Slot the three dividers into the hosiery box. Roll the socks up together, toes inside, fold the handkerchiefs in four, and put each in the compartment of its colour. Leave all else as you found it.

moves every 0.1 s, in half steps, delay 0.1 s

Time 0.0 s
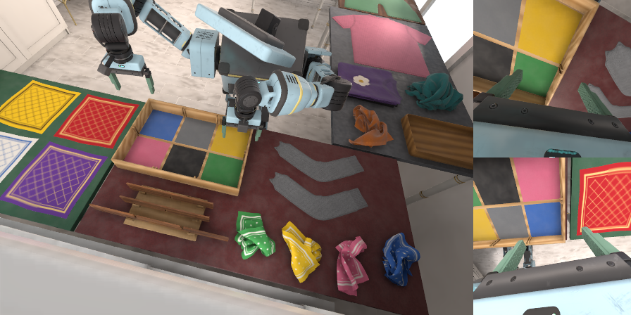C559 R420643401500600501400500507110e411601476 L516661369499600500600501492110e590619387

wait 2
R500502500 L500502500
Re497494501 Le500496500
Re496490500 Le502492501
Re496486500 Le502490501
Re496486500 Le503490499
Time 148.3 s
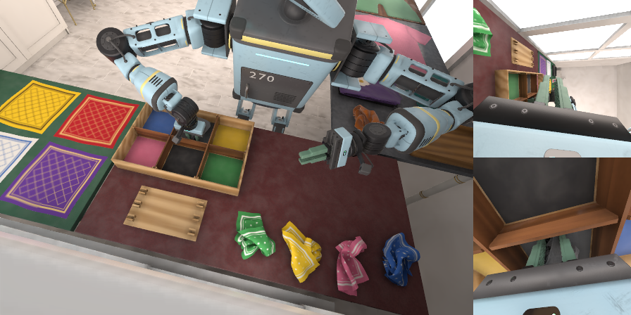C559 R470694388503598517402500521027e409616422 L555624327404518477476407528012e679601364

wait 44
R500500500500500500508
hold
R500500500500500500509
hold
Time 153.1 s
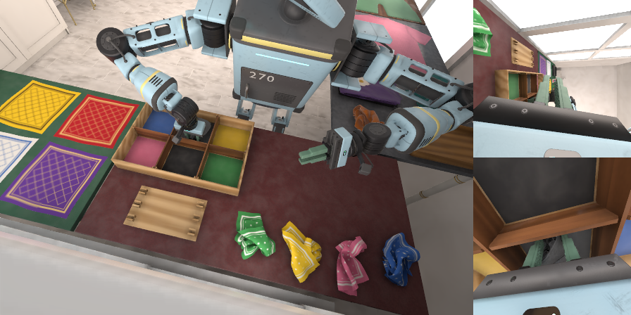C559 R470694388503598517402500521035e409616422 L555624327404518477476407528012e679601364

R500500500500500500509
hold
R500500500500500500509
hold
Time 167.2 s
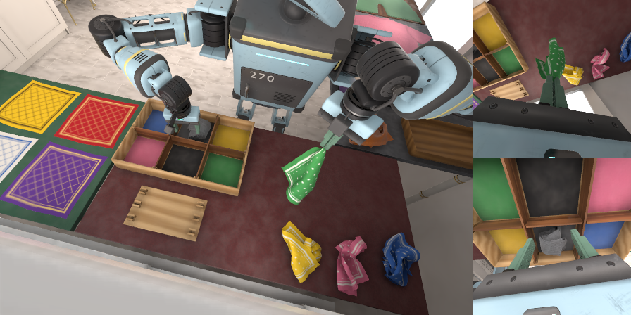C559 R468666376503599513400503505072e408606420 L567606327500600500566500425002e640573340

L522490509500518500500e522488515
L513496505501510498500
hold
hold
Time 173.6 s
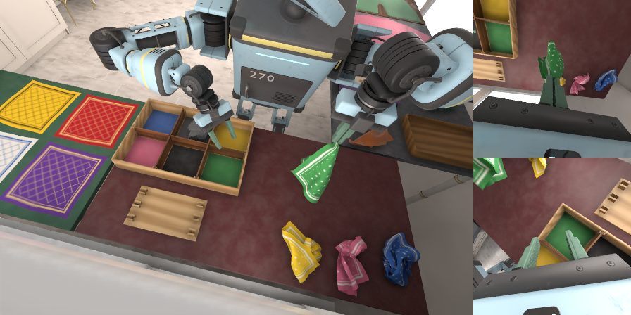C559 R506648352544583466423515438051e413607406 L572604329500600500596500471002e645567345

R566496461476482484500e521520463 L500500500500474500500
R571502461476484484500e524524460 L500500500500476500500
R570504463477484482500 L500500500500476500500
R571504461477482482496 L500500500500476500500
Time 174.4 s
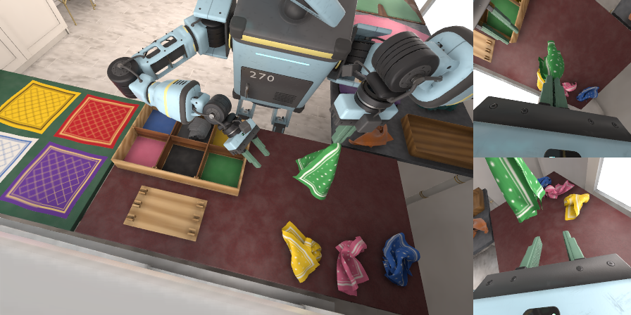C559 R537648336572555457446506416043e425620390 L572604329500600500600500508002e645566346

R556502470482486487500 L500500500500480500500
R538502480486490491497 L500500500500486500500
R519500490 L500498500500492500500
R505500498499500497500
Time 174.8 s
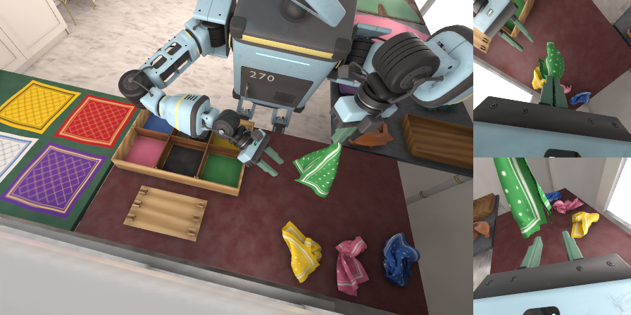C559 R548649330580543459454500411040e432626384 L572604329500600500598500521002e645564347

hold
hold
hold
hold
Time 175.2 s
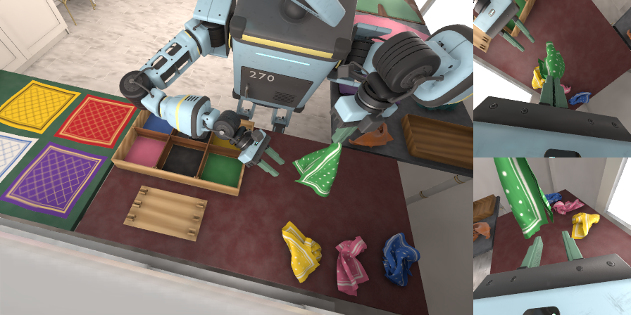C559 R548649330581542459454500411040e433627384 L572604329500600500598500521002e645564347

hold
hold
hold
hold
hold
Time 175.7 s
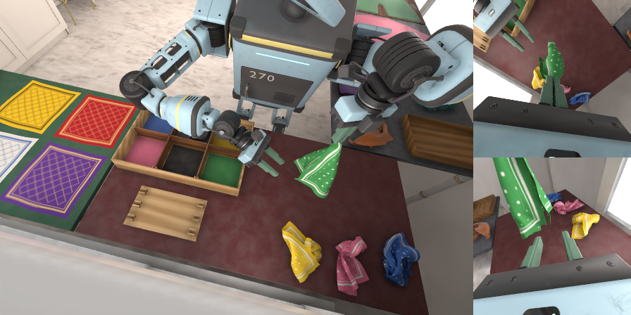C559 R548649330581542459454500411040e433627384 L572604329500600500598500521002e645564347

hold
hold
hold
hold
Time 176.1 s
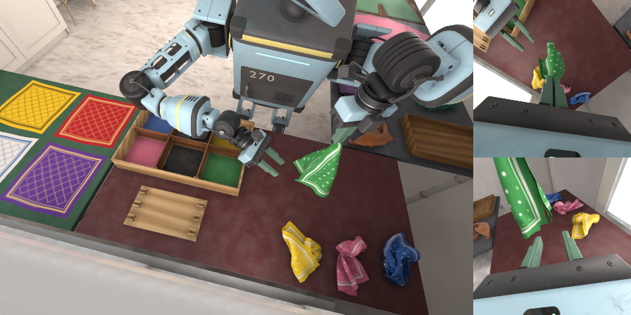C559 R548649330580542459454500411040e433627384 L572604329500600500598500521002e645564347

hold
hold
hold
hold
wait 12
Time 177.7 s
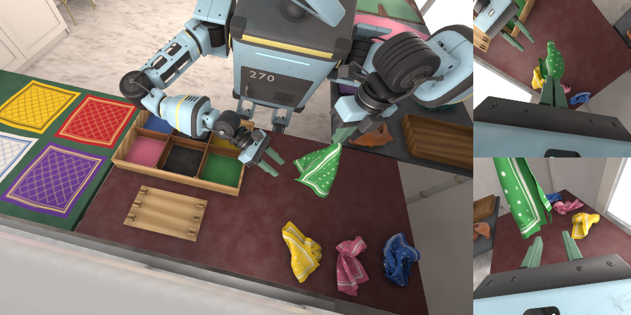C559 R548649330580542459454500411040e433627384 L572604329500600500598500521002e645564347

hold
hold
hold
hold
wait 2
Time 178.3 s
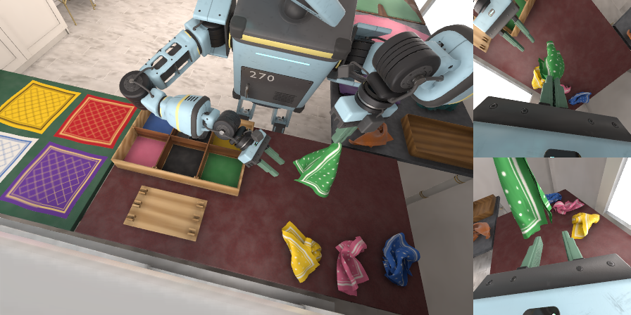C559 R548649330580542459454500411040e433627384 L572604329500600500598500521002e645564347

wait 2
R505502493
R511504489
R519508484
R523510479
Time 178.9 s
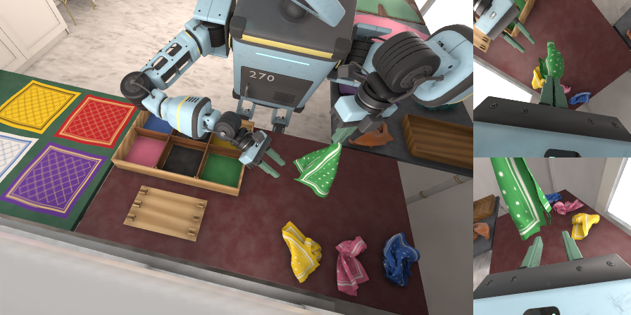C559 R549649329580542459454500411040e434627383 L572604329500600500598500521002e645564347

R526510476
R526508478
R520508482e520496482
R511506487e511494487
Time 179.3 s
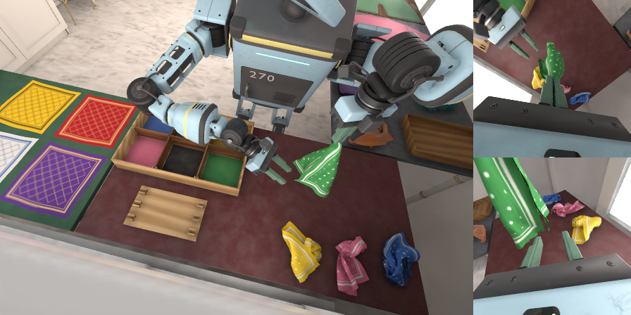C559 R555651324581542459454500411040e440629379 L572604329500600500598500521002e645564347

R507502494e507500494
L500500500
hold
hold
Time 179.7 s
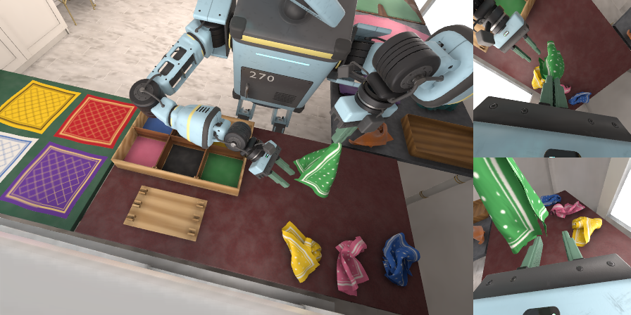C559 R557652323580542458454500411040e441628377 L572604329500600500598500521002e645564347

hold
R501500496
R505500491
R511502489
R514502486
R514502486
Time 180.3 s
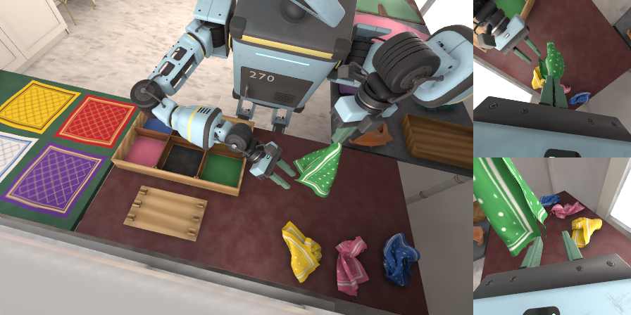C559 R558652321580543458454500411040e443628376 L572604329500600500598500521002e645565347

R515504489
R516508491
R516508491
R512506492
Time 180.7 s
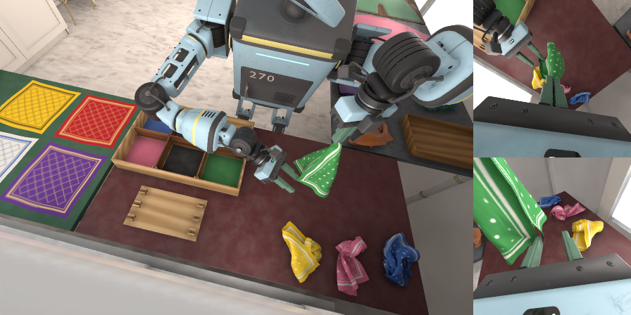C559 R561653319580542459454500411040e446629374 L572604329500600500598500521002e645565347

R510504495
hold
hold
hold
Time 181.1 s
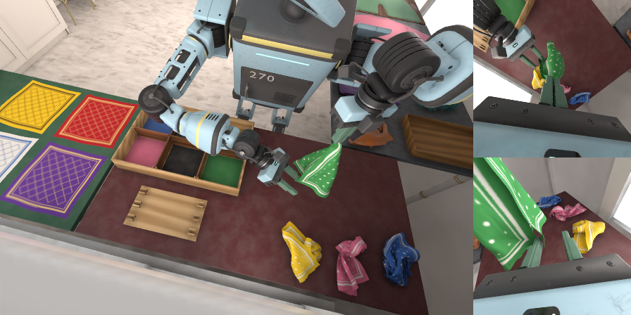C559 R563654317580542459454500411040e449629373 L572604329500600500598500521002e645565347

R500500500500500500460
hold
hold
hold
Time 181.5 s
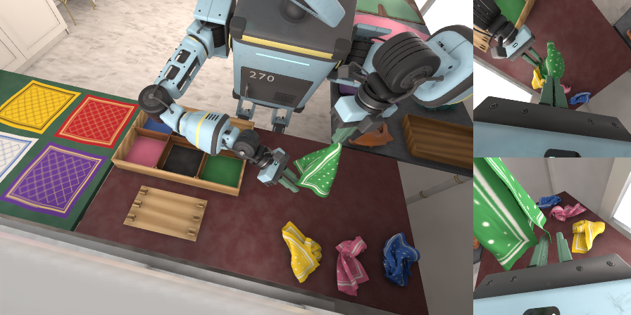C559 R563654317580542458454500411011e448629373 L572604329500600500598500521002e645565347

hold
hold
hold
hold
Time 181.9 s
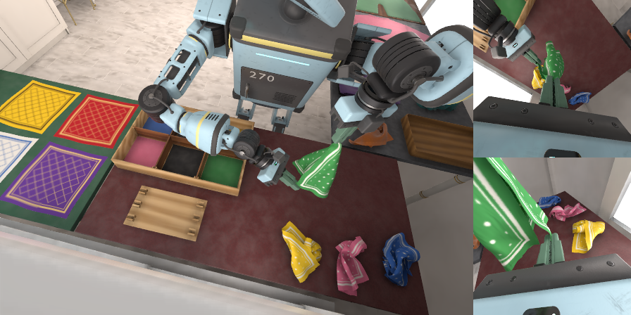C559 R563654317580542458454500411002e449629373 L572604329500600500598500521002e645565347

hold
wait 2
R496496505502498505500 L506504502500506500500
R493492512505496510500 L514510503500512500500
R490488520507496516500 L522514504498518499500
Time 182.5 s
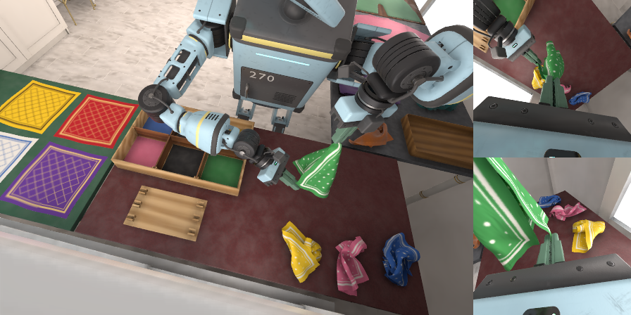C559 R563654318580544459455500411002e448628372 L573604329500600500598500520002e646565347

R486486527508494518500 L526518504498524499500
R485482528509494521500 L528520506500528500500
R484482530509494521500 L530520505500528500500
R484482530509492521500 L530520505500526500500e528514511
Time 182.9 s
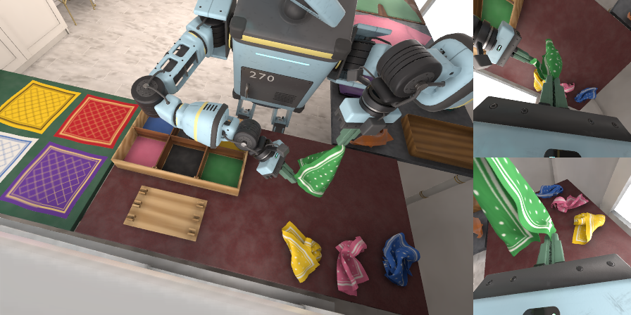C559 R560651323575556465458499409002e446619371 L578608330500600500600500503002e651569347

R485484528511492521500 L528520506500526500500
R485482528511494521500 L528518506500526500500
R486484531509494521500 L528520504501528498500
R487482529509494521500 L528520506501528498500
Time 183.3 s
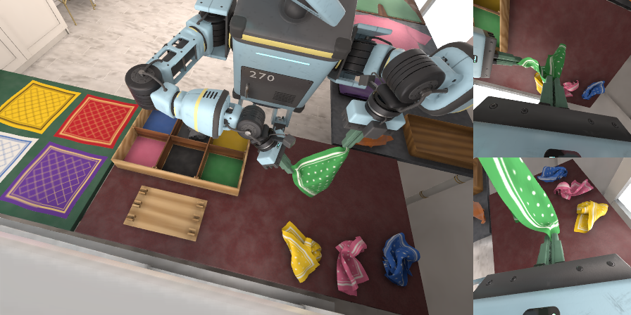C559 R556647329566570472462499407002e446608369 L584612331500600500598500483002e658573350

R487482529509494521500 L525522507500526500500
R489482528508494523500e516452491 L522522510500526500500
R491484529510494525500e523448490 L521522512498528499500
R494486528510494525500 L519522512498526499500
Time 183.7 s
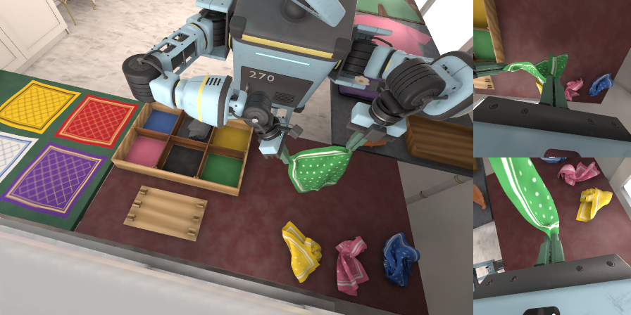C559 R553643335555581480466499406002e448599368 L590617333500600500593500463002e663577352

R496486528508494524500 L517522513500526500500
R497486529508494524500 L514524514500526500500
R498486527508494524500 L513522516500526500500
R498486527508494524500 L513524518500526500500
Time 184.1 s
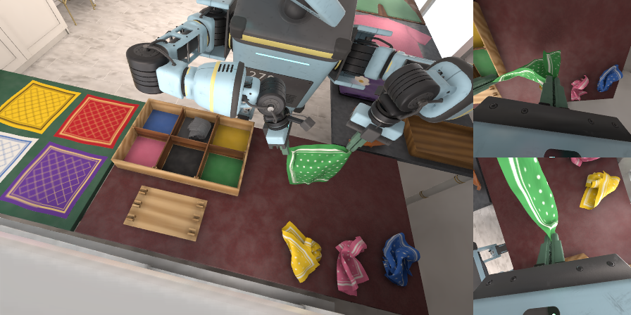C559 R551640341539591487470499405002e454590366 L593622335500600499583500445002e667581354

R498484527508494524500 L511524515500526500500
R499484530507494526500 L511524515500526500500
R499484530507494526500 L513524518500526500500e514508514
R498484527508494524500 L513524518500526500500
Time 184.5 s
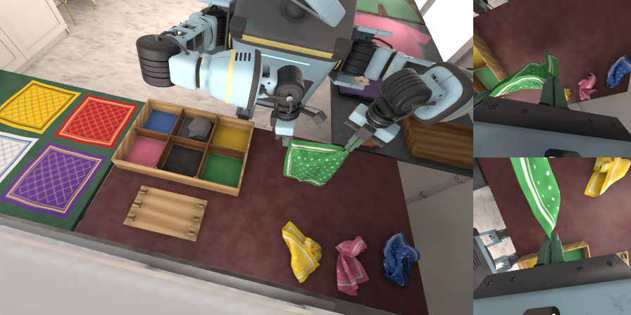C559 R551637347521598493474499403002e463582364 L596627339500600499571500429002e670585356

R498484527508494524500 L511522515500526500500
R498488523507496520500 L508520512501522498500
R498492516505498515500 L507514509500514500500
R497496507502498507500 L504508506500508500500
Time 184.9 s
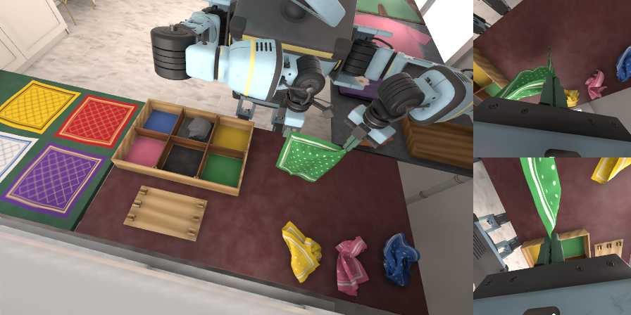C559 R550634353503600499478500402002e471577363 L598632342500600499556500417002e673587358

R499498502
hold
hold
hold
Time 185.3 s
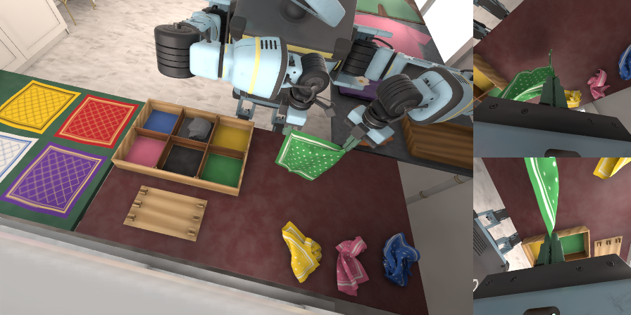C559 R550633354500600500479500402002e473576363 L599633343500600499553500415002e674588359

hold
hold
hold
hold
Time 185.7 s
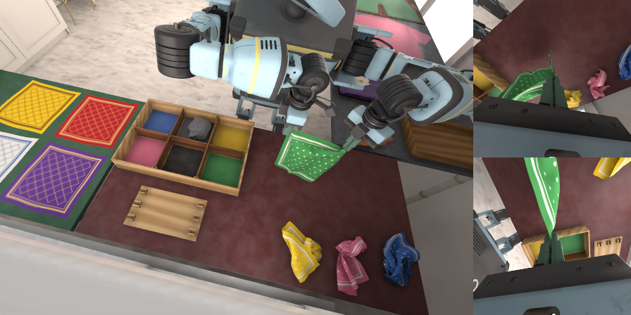C559 R550633354500600500479500402002e473576363 L599633343500600499554500416002e674588359

hold
hold
hold
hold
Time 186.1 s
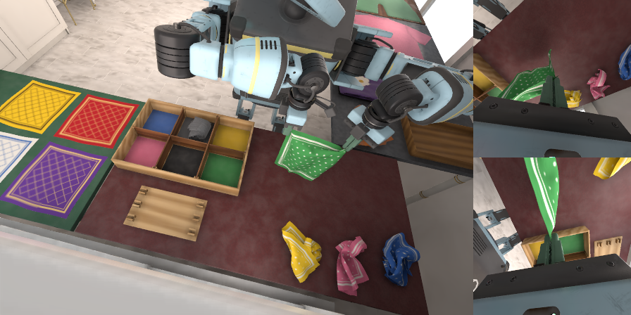C559 R550633354500600500479500402002e473576363 L599633343500600499554500416002e674588359

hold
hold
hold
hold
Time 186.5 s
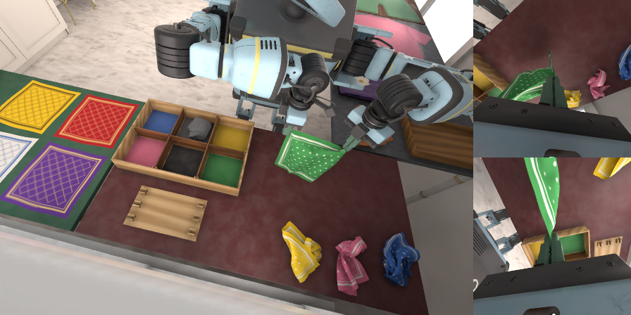C559 R550633354500600500479500402002e473576363 L599633343500600499554500416002e674588359

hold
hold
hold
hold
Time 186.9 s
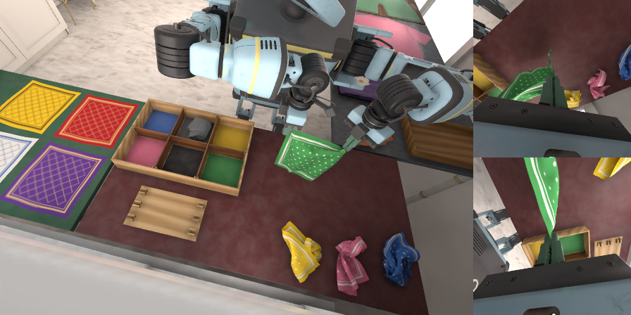C559 R550633354500600500479500402002e473576363 L599633343500600499554500416002e674588359

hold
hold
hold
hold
R499506497 L499504497500508500500
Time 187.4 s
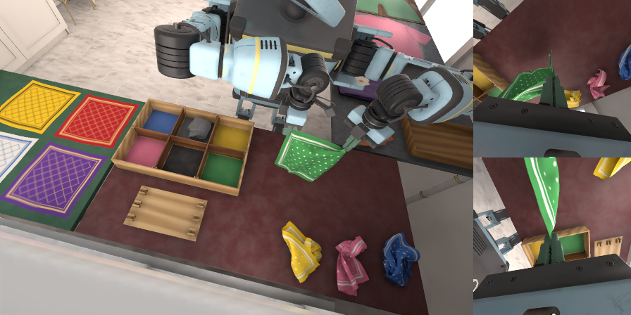C559 R550633354500600500479500402002e473576363 L599633343500600499554500416002e674588359

R498512495e500500500 L500510494500516500500
R497518490 L500516489500522500500
R496520488 L501520487500528500500
R496522488 L501522487500532500500
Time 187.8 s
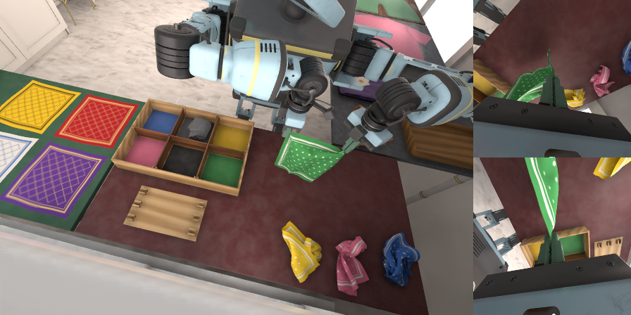C559 R550635353500600500479500402002e473576363 L599635342500600500545500410002e674589359

R496524488 L499524487500532500500
R495524485502500501500 L499524485500532500500
R494526483 L498524482498532499500
R493528478 L498528478498524499500e492502493
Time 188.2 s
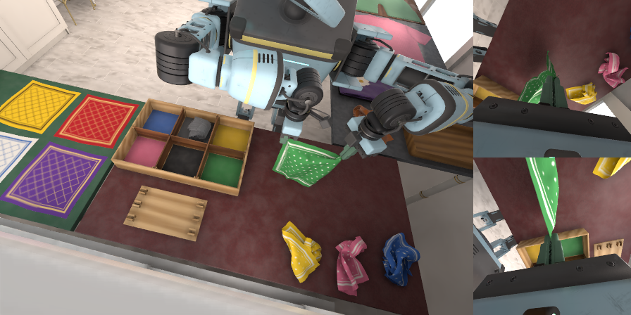C559 R549640350500600500479500402002e472580362 L599640339500600500521500402002e673592358

R495532474 L497532475500514500500
R494532472 L496532473500510500500
R494534472 L494534472500508500500
R494532472 L494532470500508500500
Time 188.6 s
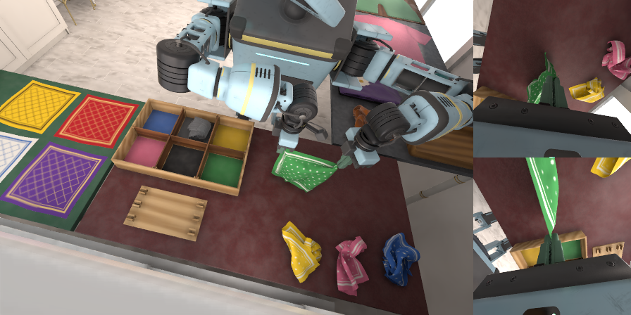C559 R547647345500600501479501402002e472584361 L598647333500600500508500400002e672593356

R492532471 L494532470498508499500
R492530471e503512497 L494530472498508499500
R494532472 L496532473500508500500
R494532472 L494532472500508500500
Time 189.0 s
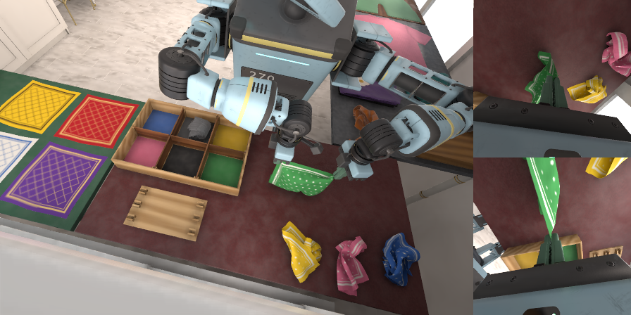C559 R546654338500600501479501402002e472589360 L597654327500600500502500400002e669596353

R494532472 L494532472500508500500
R492530471 L494530470498506499500
R493530469497502501500 L494530470498504499500
R494530470 L494530472
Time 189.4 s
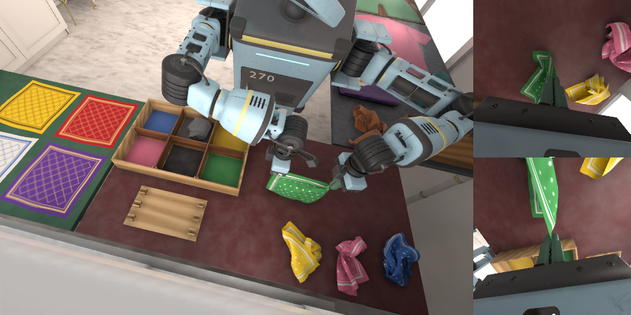C559 R544661332500600501479501402002e473593359 L595661320500600500497500400002e666599350

R494532472500500500500 L494530472
R492530471 L494530470
R493530469 L494530470
R493530469 L494530470e482506487
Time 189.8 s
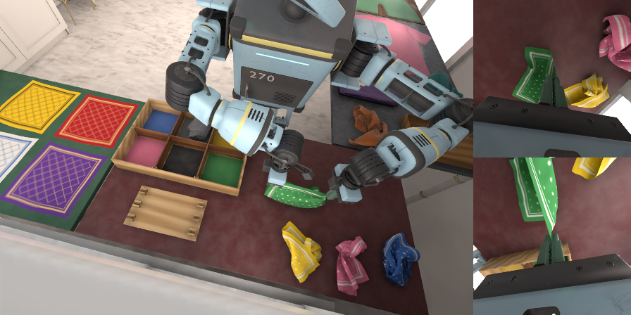C559 R543668326500600501478501402002e475598358 L594667314500600500496500400002e662601347

R492530471 L494530470
R493530469 L493530469
R493532469 L494530470
R492532471e516516498 L494530470
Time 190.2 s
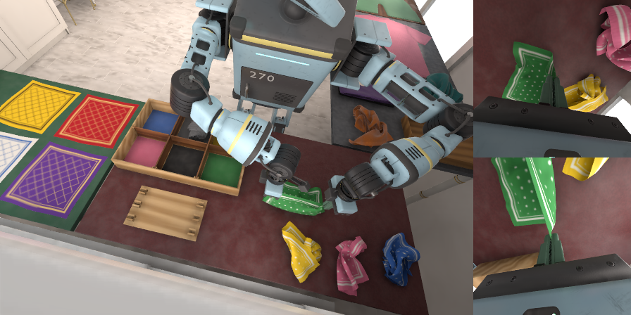C559 R542674319500600501478500402002e477603358 L592674307500600500496500400002e658603344

R492528471 L494530472
R494522476 L496524477
R496518483 L498516482
R497510492 L499508491
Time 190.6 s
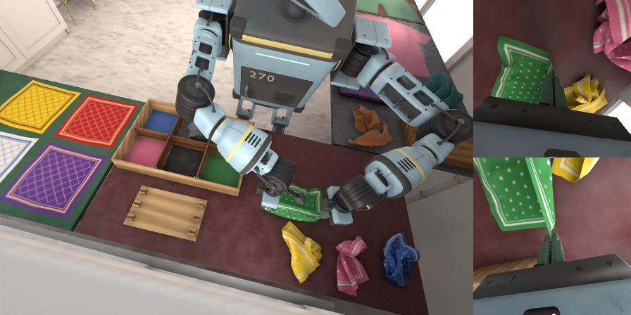C559 R540681312500600500478500402002e481607358 L591681301500600500496500400002e653607341

L499502497
hold
R500498500
hold
hold
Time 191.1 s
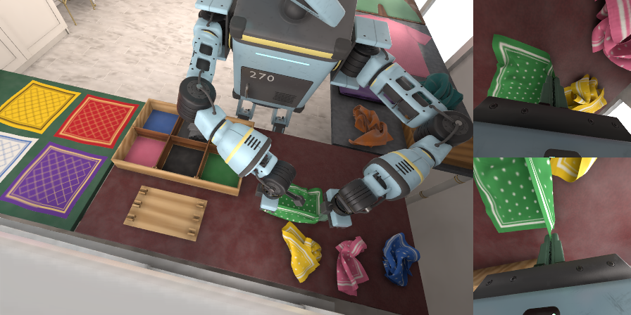C559 R540681312500600500478500402002e481608358 L590681300500600500496500400002e653607341

R502498507497500501500 L504496506500498500500
R503494514 L506494513500494500500
R507490522495500502500 L507490522500488500500
R511490528493500502500 L507488526500484500500
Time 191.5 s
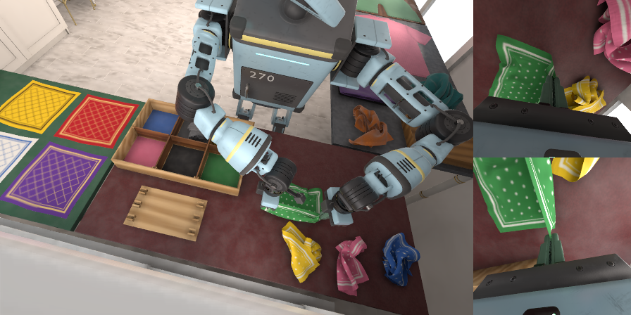C559 R540681314499600498478498402002e480607358 L591680302500600500500500400002e654607341

R510490530491500501500 L508488529500484500500
R509492531491500501500 L509492531503482499500
R511498532490500503500e494482500 L509496531503482499500e515492510
R511502532490500503500e500482500 L509500531500480500500e517494511
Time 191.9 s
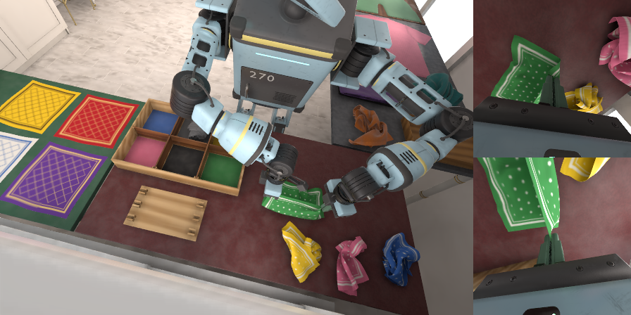C559 R542679320498600492478491403002e477604358 L593678309500600500513500401002e658606344

R512506530490500503500 L509506531500478500500e518502513
R510508530490500503500 L508508529500478500500e517504513
R510512530490500503500 L508512529500480500500e512502509
R510512530491500501500 L508514529502480501500
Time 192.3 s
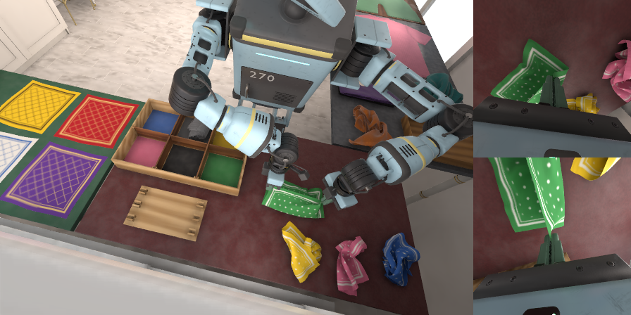C559 R545681327496599484478484404002e477601358 L595679315500600500529500404002e662606346

R510516530491500501500 L508516529502482501500
R509516527490500503500 L507516526500484500500
R509520527490500503500 L509520527500486500500
R510520525490500503500 L507520526500488500500
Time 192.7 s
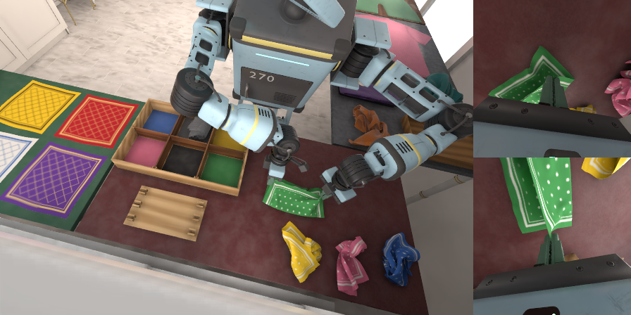C559 R547684333495597477478476405002e478601358 L597683321500600500541500409002e665607349

R510522525490500503500 L508520524500488500500
R508522523490500503500 L508522524500488500500
R508524523490500503500 L508524523500488500500
R508524523490500503500 L507524522500488500500
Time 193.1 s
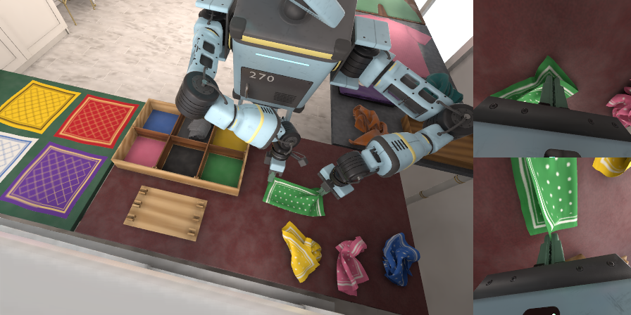C559 R548689339493595470479469407002e482603357 L599688327500600500549500413002e667609351

R507526522 L505526519500492500500
R505526519 L506526517
R505522515e513510501 L505522515
R504518512 L503516510
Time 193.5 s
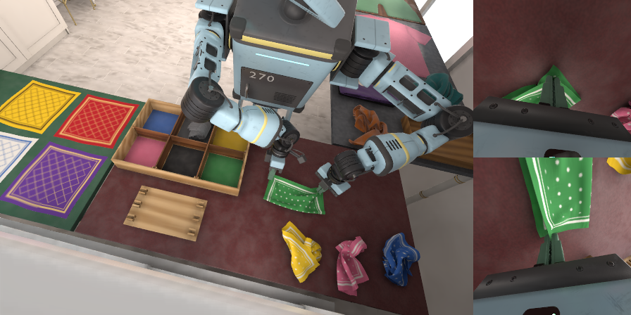C559 R550694343492594467479466408002e485607357 L600693331500600500553500415002e669612352

L500510504
hold
hold
hold
R500500500
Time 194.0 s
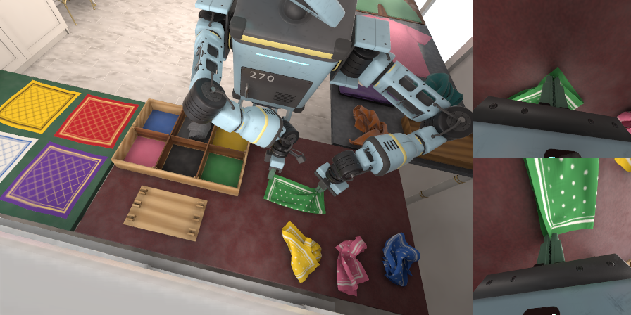C559 R550696344492594467479466408002e487608357 L600695332500600500553500415002e669613353

L500504500
L500508500
L502508501
L500504500500500500510
L500502500500500500507
